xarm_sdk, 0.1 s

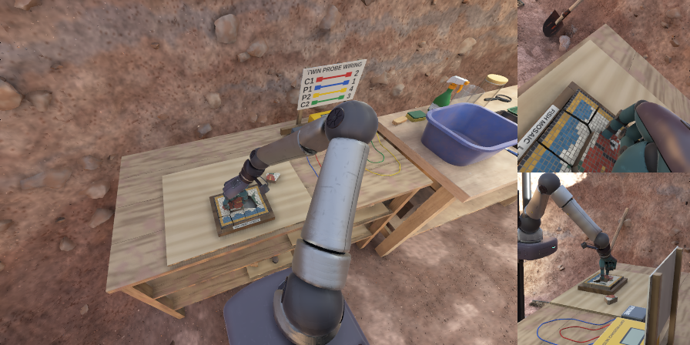R 482 55 63, 1 0 -100, -2 100 0, 34, tips 15 13 124, 15 80 125, 7 45 63, -10 43 56, -22 42 51. Base. Camera 16 126 784, 62 -23 -75, -34 -94 0
arm.set_servo_cartesian([482.5, 55.0, 63.4, -179.9, 0.3, -178.7])
arm.set_gripper_position(304)
arm.move_thumb(15.2, 13.0, 124.3)
arm.move_index(15.3, 79.8, 125.4)
arm.move_middle(6.7, 44.9, 63.1)
arm.move_ring(-10.3, 43.1, 55.6)
arm.move_little(-22.1, 42.2, 50.7)
base.move(0.0, 0.0, 0.0)

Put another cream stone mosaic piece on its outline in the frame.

arm.set_servo_cartesian([482.3, 54.6, 63.5, -179.9, 0.4, -178.7])
arm.set_gripper_position(172)
arm.move_thumb(15.2, 17.5, 123.8)
arm.move_index(15.8, 74.3, 124.9)
arm.move_middle(6.7, 44.4, 63.7)
arm.move_ring(-10.1, 42.5, 55.7)
arm.move_little(-21.4, 41.4, 51.4)
